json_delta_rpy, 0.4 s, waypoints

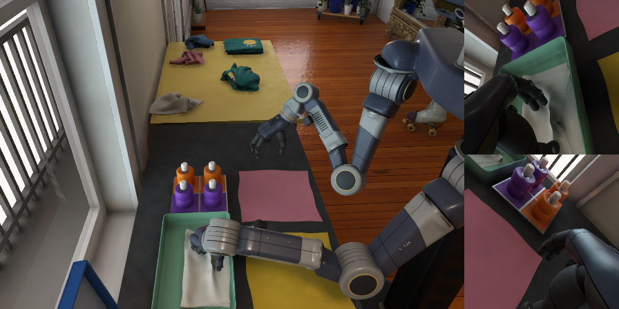R 404 -290 103, 0 0 -100, 99 16 0, 70, tips 15 4 124, 24 90 126, 6 89 125, -10 40 66, -22 39 59. L 599 100 56, 0 0 -100, -34 94 0, 53, tips 15 -13 124, 24 -80 125, 6 -81 125, -10 -41 66, -22 -39 60. Base. Camera 579 713 848, -4 -80 -60, -100 5 0

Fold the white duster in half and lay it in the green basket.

{"right": {"position": {"x": 0.0, "y": -0.2, "z": -0.1}, "thumb": {"thumb_x": 0.0, "thumb_y": -0.2, "thumb_z": -0.3}, "middle": {"middle_x": 0.0, "middle_y": 0.4, "middle_z": -0.1}, "ring": {"ring_x": -0.1, "ring_y": -0.1, "ring_z": -0.7}, "little": {"little_x": 0.6, "little_y": 0.8, "little_z": -0.9}}, "left": {"position": {"x": 0.6, "y": -5.0, "z": -3.5}, "rotation": {"roll": -0.2, "pitch": 0.1, "yaw": -10.0}, "thumb": {"thumb_x": 0.1, "thumb_y": 0.0, "thumb_z": 0.0}, "index": {"index_x": 0.0, "index_y": -0.2, "index_z": 0.0}, "middle": {"middle_x": 0.0, "middle_y": -0.1, "middle_z": 0.0}, "ring": {"ring_x": 0.0, "ring_y": 0.0, "ring_z": -0.8}, "little": {"little_x": 0.3, "little_y": -0.1, "little_z": -0.7}}, "base": {"forward": 0.0, "left": -0.1, "turn_left": 0.0}}
